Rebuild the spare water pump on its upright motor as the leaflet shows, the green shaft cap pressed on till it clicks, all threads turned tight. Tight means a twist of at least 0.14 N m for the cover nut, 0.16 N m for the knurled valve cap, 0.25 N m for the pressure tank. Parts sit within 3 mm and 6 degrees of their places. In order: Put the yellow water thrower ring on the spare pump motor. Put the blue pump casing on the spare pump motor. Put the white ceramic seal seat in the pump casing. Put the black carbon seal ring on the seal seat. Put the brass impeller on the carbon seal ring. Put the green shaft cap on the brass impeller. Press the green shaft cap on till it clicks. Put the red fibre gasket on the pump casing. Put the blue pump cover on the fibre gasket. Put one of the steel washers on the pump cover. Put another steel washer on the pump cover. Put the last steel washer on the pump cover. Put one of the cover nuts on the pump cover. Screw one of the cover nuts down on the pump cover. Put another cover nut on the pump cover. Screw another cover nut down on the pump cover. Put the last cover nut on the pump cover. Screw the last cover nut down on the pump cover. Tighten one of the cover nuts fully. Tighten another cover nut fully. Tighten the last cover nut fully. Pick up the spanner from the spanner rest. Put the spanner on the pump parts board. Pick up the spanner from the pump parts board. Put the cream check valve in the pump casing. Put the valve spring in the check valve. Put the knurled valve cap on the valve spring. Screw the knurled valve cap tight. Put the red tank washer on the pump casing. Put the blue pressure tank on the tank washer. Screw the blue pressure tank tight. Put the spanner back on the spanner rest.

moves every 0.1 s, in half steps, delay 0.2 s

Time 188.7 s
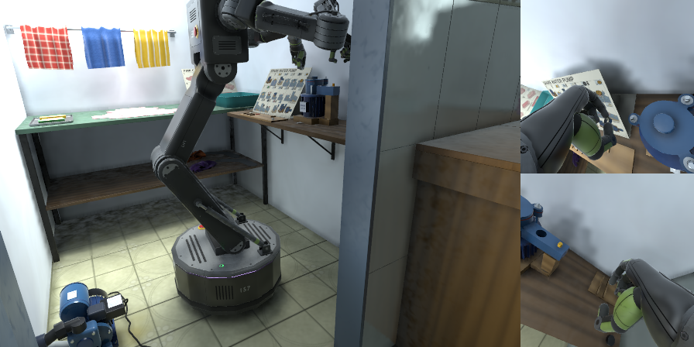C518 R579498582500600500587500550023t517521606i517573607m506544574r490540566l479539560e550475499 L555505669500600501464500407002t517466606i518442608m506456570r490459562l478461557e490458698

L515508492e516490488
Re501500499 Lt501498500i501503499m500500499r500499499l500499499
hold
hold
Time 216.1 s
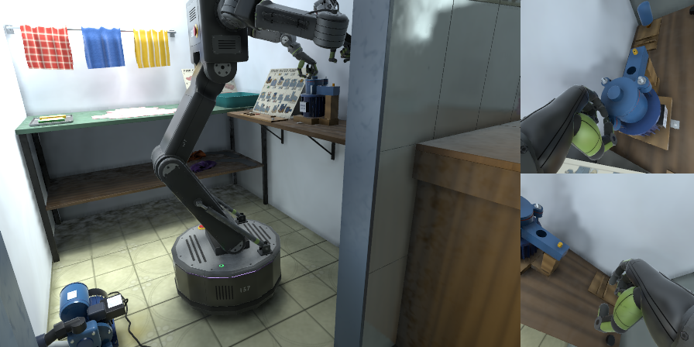C518 R579498582500600500587500550023t517521606i517573607m506544574r490540566l479539560e550474498 L560514666500600500409500541003t518466606i518441606m507456564r490459557l479459551e472447709

L498504504500490500500t500503501i500497500
L497502503500458500500t500504500
L496498498500442500500
L496496498500438500500i499498501m500500503r500500502l501500502e501492499
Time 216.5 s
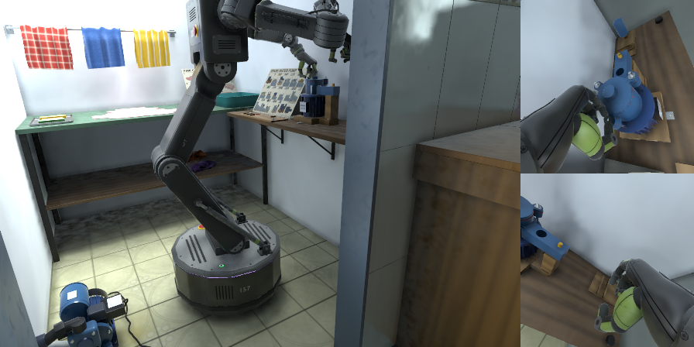C518 R580498582500600500587500550023t517521606i517573607m506544574r490540566l479539560e550474498 L560515667500600500412500547005t518468606i518439606m507456565r490459558l478460552e472447709

L497498497500432500500t499501501m500500506r500501504
L497498497500424500500t499500501m500500506r500501504l501501505
L499496499501418499500i500499501m500500505r500501504l500501504
L499496499501406499500m499500504l500500502
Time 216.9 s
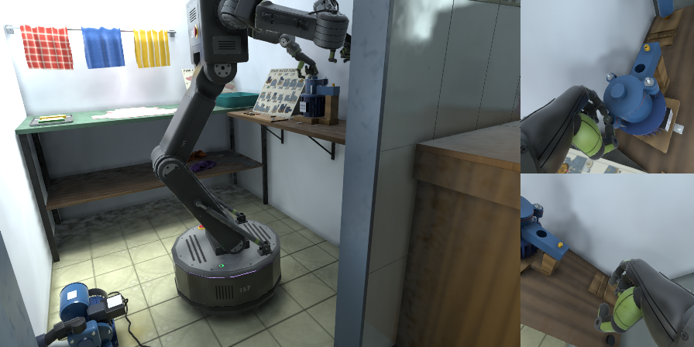C518 R579498582500600500587500550023t517521606i517573607m506544574r490540566l479539560e550475498 L559515667499600500400499501009t518470606i518437607m507457569r490460561l479460554e474446708

L497498497500392500500r500500502l500500502e576504459
Re500502500 L497496497500382500500r500500502
L499496496501380499500t500495500i500505500r500500502l500500502e588512437
Re501506501 L495500494501380501500
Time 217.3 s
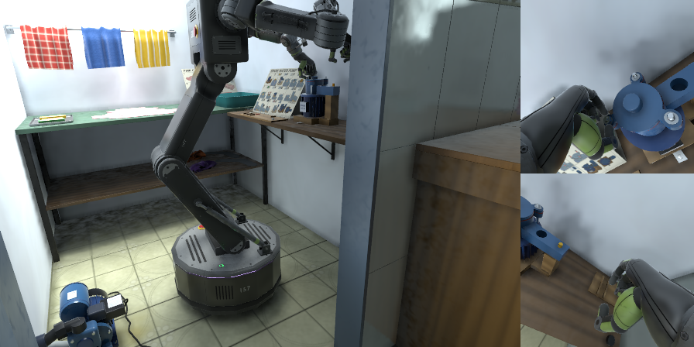C518 R579498582500600500587500550023t517521606i517573607m506544574r490540566l479539560e550474498 L559515667500600499424499435009t517470607i518436608m506457574r490460564l479461558e487448701

L496496496501386501500i500505500e575500428
L495502497500424503500t500500499i500501499
L497494500501472501500t501497498i501504498m500500499r500499499l500500499e520486477
L496500501500534503500t501495496i501506496m501500497r500500497l501500497
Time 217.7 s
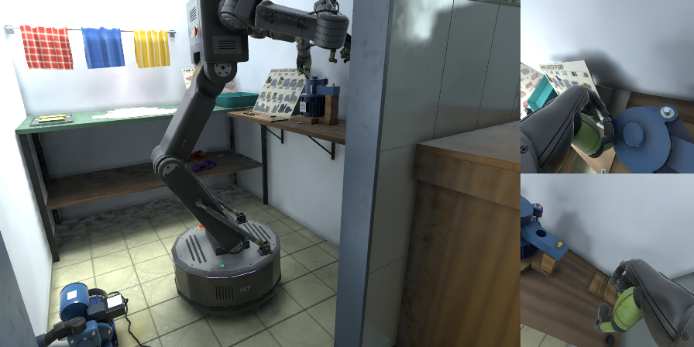C518 R580498582500600500587500550023t517521606i517573607m506544574r490540566l479539560e550475498 L559515666501600500497500400003t517466607i518440608m506457574r490460566l479461559e501449688

L497500503499588501500t501493497i502507496
L496500504500614500500t500493497i501508496m500500497r500500497
L496498504500618500500m500500497r500500497l500500498
L497498505500618500500m500500497l500500498
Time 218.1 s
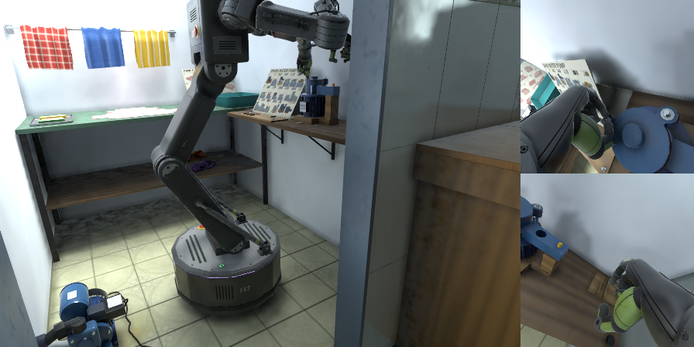C518 R580498582500600500587500550023t517521606i517573607m506544574r490540566l479539560e550475498 L559515666500600500463500407001t519465605i519442607m507457571r491460563l479461557e493446696

L498498507500616500500m500500497r500500497l500500498e412494555
L498498507499604499500i501506497m500500497r499500497l500499498
L500498506499590499500
L500500506499580499500m500500497r500499498l500499498e468496515
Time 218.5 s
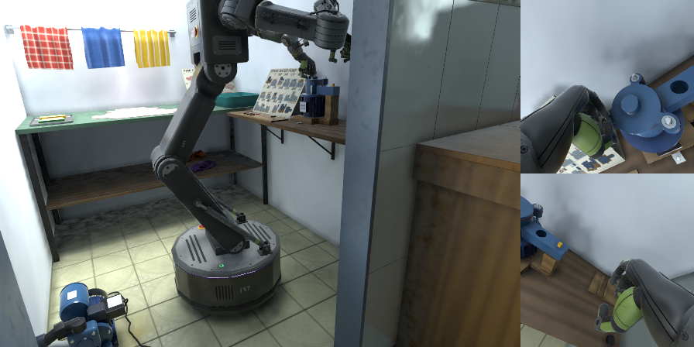C518 R579498582500600500587500550023t517521606i517573607m506544574r490540566l479539560e550475498 L559515666499600501406499467000t519465605i518442607m507457567r491460560l479461554e477445707

L500500506499572499500t499495498i501505498r500499498l500499498
L501498507499566499500m500499498
L501498507499564499500t499496498r500499499l500499499
L503498506499556499500i501504498m500499499l500499499
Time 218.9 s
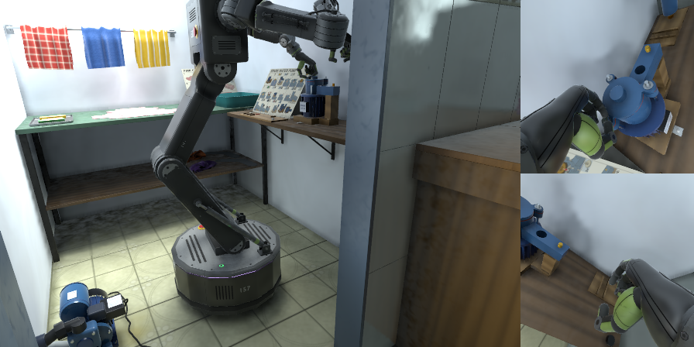C518 R579498582500600500587500550023t517521606i517573607m506544574r490540566l479539560e550475498 L559515666500600501403499524000t519465605i519442607m507456564r490459557l478459552e472445709

L503498506499534499500t499496499m500499499r500498499
Lt499496499
hold
hold
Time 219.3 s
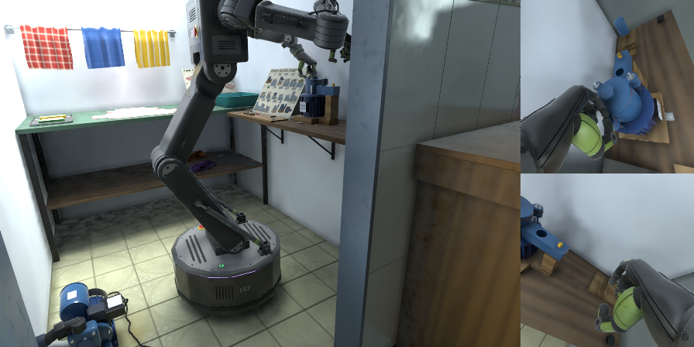C518 R579498582500600500587500550023t517521606i517573607m506544574r490540566l479539560e550475498 L560515666500600500416500554002t519465606i519442607m507455563r490458556l478458551e472448709

L500500506499500501500t499497499i500503499
L500500506499498501500t500499500i500501500
L500500506500476500500t500501500i500499500
L500500506500452500500t500504500i500497500
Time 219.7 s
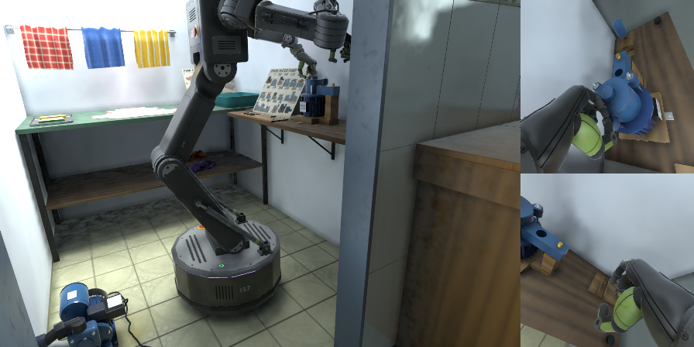C518 R579498582500600500587500550023t517521606i517573607m506544574r490540566l479539560e550475498 L560515666500600500416500554002t519465606i519442607m506455563r490457556l478458551e472448709

L498500504500440500500t500505500i500496500e496490501
L497500503500436500500
L497498500500428500500t500501500i500498500
L497496497501422499500i500497500m500500501r500500501
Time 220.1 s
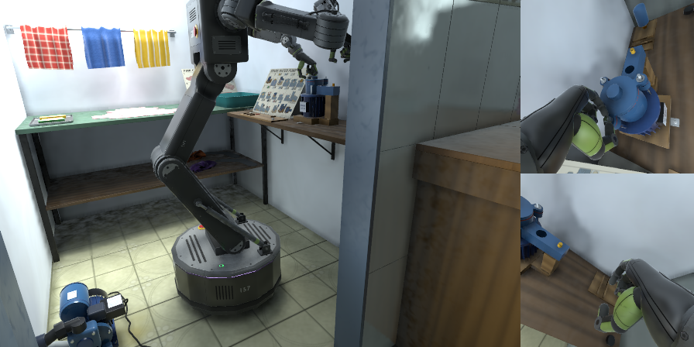C518 R580498582500600500587500550023t517521606i517573607m506544574r490540566l479539560e550475498 L560515667500600500401500517009t519470606i519438607m506455563r490457556l478458551e472445709

L497496497501416499500
L497496497500402500500t499500500i499499500m500501504r500502502l500501501
L497498497500388500500m500501506r500501504l501502505e581502452
L497498497501382499500m500500506l500501504
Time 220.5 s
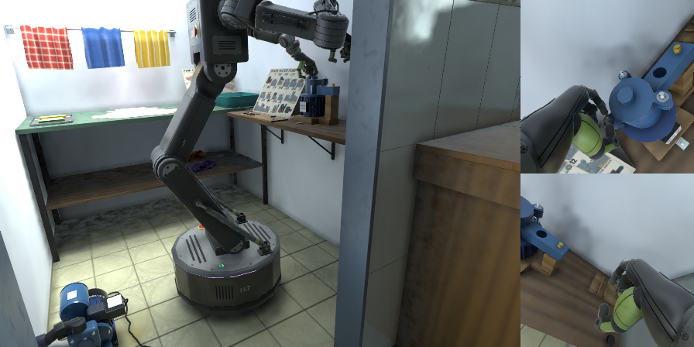C518 R579498582500600500587500550023t517521606i517573607m506544574r490540566l479539560e550475498 L559515667500600500406500465010t519470606i519436607m506455564r490458557l478458551e480447705

L496496496501382501500t499495501i500504501m500501508r500501508l501502507
L496496496501380501500e583512428
L496498496501394501500t499496500i500505500e569500433
L497496497501436501500t500501499i500501499
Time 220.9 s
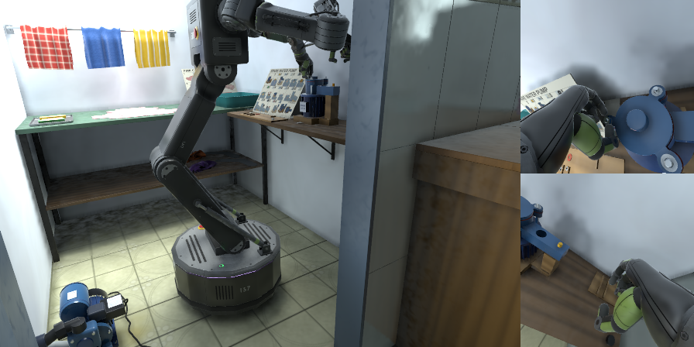C518 R580498582500600500587500550023t517521606i517573607m506544574r490540566l479539560e550475499 L559515667501600500465500406006t518468606i518438608m507456572r491460563l479461557e497449693

L497500500500490503500t501499498i501502498m500500498r500500499l500499499e508494491
L496502501499552501500t501496497i501505497m500500497r500500497l500500497
L496498504499598501500t500497498i500503498m500500497l501500497
L496496504500616500500t500498499i500502499m500500497r500500497l501500497
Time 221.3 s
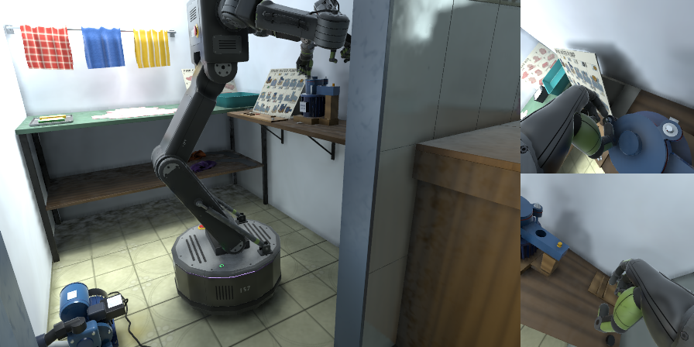C518 R580498582500600500587500550023t517521606i517573607m506544574r490540566l479539560e550475498 L560515666500600500496500400003t518467606i519440607m507457573r491460565l479461559e500447690

L498498504500618500500i500502498m500500497r500500497l501499498
L500498503500618500500t500497499i501503498m500500497l500500498e412490560
L500498503499616499500t500496499i501504498m500500497r499500497l500500498
L501498501499600499500t500496498m500500497l500500498
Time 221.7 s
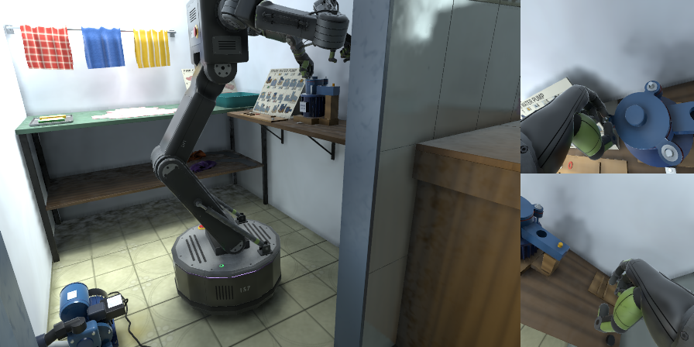C518 R579498582500600500587500550023t517521606i517573607m506544574r490540566l479539560e550475498 L559515667499600500423500436002t518466605i518441606m507457569r491460561l479460555e483445703

L501498501499586499500m500500497r500500497l500499498e459496520
L501498501500580500500t500494498i501507498m500500497r500499498
L501498501499572499500r500499498l500499499
L501498501499564499500m500499498l500499499
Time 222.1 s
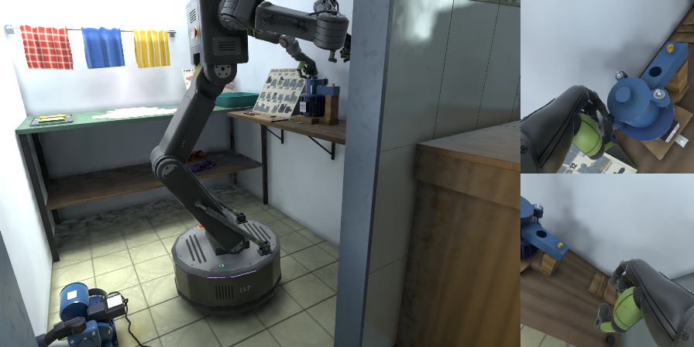C518 R579498582500600500587500550023t517521606i517573607m506544574r490540566l479539560e550474498 L559515667499600501400499502001t519465605i519441607m507457566r490460558l479460553e473444708

L500498503499562499500r500499499
L500500500499552499500t500496498i501504498
L499500501497530500500t500500499i500501499m500501501r500500501l500501501
L499500501499500501500t500502500i500498499r500501501
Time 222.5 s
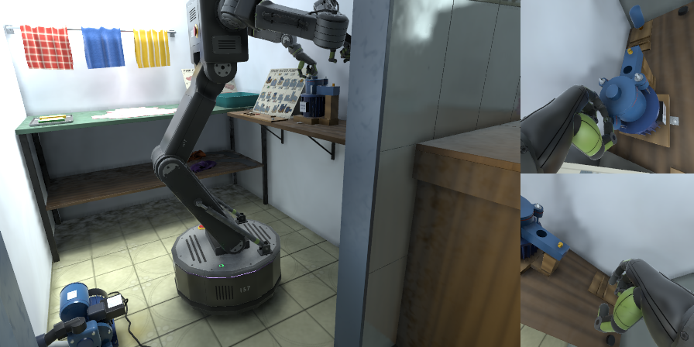C518 R579498582500600500587500550023t517521606i517573607m506544574r490540566l479539560e550475498 L560515667500600501412500547001t519465605i519442607m507456563r490459557l478459551e472447709

L499498501500466500500t500504501i500496500
L497498500500444500500t500505502e497486500
L496498498500438500500
L496498498500432500500t499501499i499498500m500500502r500500501l500500501
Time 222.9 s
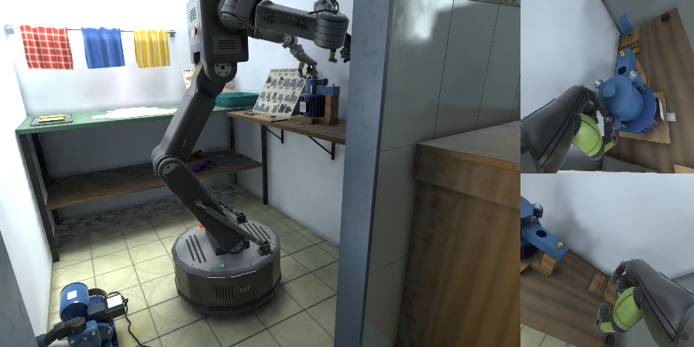C518 R580498582500600500587500550023t517521606i517573607m506544574r490540566l479539560e550475498 L560515667500600500408500539005t519468605i519439607m507457564r490460558l478460552e472445709

L496498498500424500500
L499496499501420499500m500500502r500500502
L499496499501410499500l501500501
L497496497500394500500t500500501m500500504r500500504l501501503e572502460
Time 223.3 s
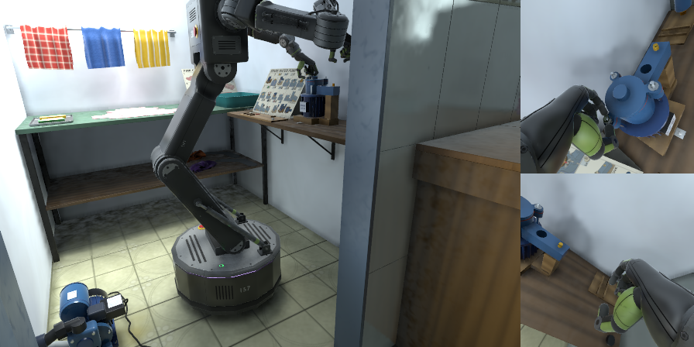C518 R579498582500600500587500550023t517521606i517573607m506544574r490540566l479539560e550475498 L559515667499600500401499489008t518470605i518437607m507457566r490460559l478460553e475446708

L496498496500384500500m500500506r500500502l500500502
L497496494501380499500t500499501i500501501m500499507r500500506l500501505
L497496494501380501500t499496501i500504501e586514431
L496498496500382503500t499495500e578510428
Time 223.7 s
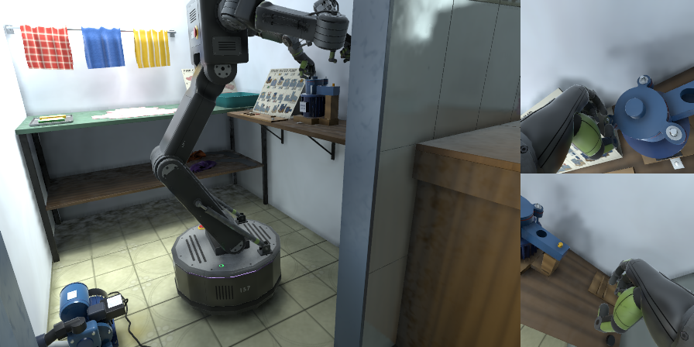C518 R579498582500600500587500550023t517521606i517573607m506544574r490540566l479539560e550475499 L559515667501600499437500422008t518470606i518436607m507457571r490460562l479461556e491448698

L496498496501416501500t500496500i501505500e554500444
L495498497501462501500t500501499i500501499
L496498501499522501500t501499498i501503498m500500499r500500498l500499499e494482505
L497500503499578501500t501496497i501505496m500500497r500500497l501500497
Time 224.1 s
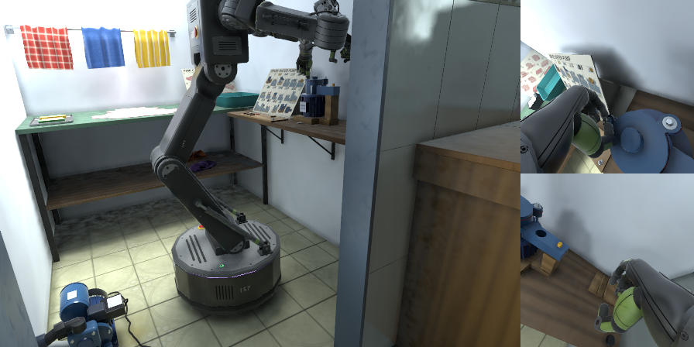C518 R580498582500600500587500550023t517521606i517573607m506544574r490540566l479539560e550475499 L559515666501600501502501400003t517466607i518440608m507456574r490460566l479461559e502448688

L498500504500610500500t501494497i501507496
L498500504500618500500t500494497i501507497m500500497r500500497l501499497
L498498504500618500500t500493498m500500497r500500497l501500497
L498500504500618500500i501506498m500500497
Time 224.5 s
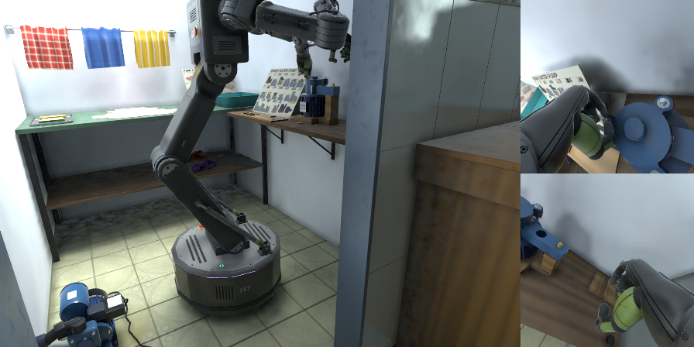C518 R579498582500600500587500550023t517521606i517573607m506544574r490540566l479539560e550475498 L559515666500600500447500415002t518466605i518441606m507456571r490460564l479461557e490445698

L500500503500608500500t500493497m500500497r500500497l500500498e425498543
L500500503499592499500i501507498m500500497l500500498
L500500503497582500500
L500500503499574501500i501507497m500500497r499499497l500499498
